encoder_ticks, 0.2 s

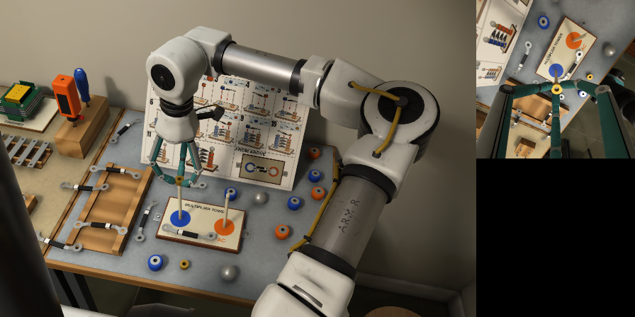R joints 121 26 -105 100 -69 83 70, 477 1 169, 0 0 -100, -100 0 0, 14, tips 0 -12 199, 13 8 200, -11 7 200. Torso joints 269. Base. Camera -75 -163 870, 67 5 -74, 17 -98 9
3422,2339,849,3182,1261,2988,2839,14,0,-12,199,13,8,200,-11,7,200,269,0,0,2048

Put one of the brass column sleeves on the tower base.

3414,2339,844,3185,1252,2980,2842,0,0,-4,197,2,2,196,-1,2,196,269,0,0,2048
